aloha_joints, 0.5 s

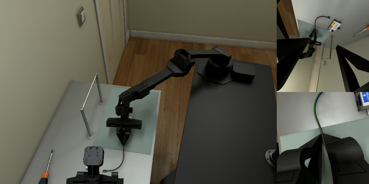R joints 50 66 31 29 64 121, 421 93 19, -12 53 -84, 98 18 -2, 4. L joints 6 -6 114 42 60 -86, 411 311 214, 20 -61 -77, 96 28 3, 63. Camera 226 517 893, 19 -63 -76, -96 -28 0
[0.112, -0.105, 1.996, 0.737, 1.056, -1.498, 0.96, 0.869, 1.152, 0.544, 0.502, 1.125, 2.117, 0.05]

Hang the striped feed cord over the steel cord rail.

[0.112, -0.105, 1.996, 0.737, 1.056, -1.498, 0.96, 0.856, 0.792, 0.907, 0.496, 0.978, 2.230, 0.00]
